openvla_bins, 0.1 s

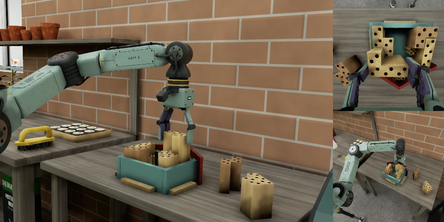R 30 78 1056, -3 99 14, -76 -11 63, 83. Base. Camera 360, 3 -99 -14

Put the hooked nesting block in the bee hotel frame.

128 135 129 128 128 128 157 128 128 128
